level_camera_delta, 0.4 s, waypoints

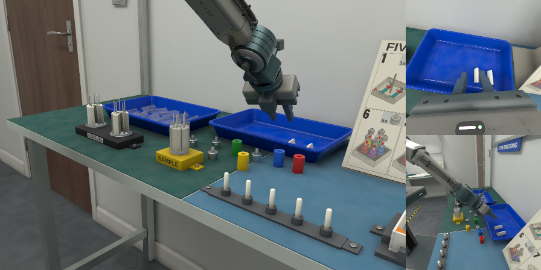R 190 215 808, 41 72 55, 87 -13 -48, 30. Base. Camera 304, 1 31 95, 100 -2 0

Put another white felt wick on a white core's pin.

R519539494510511512500 B500500500
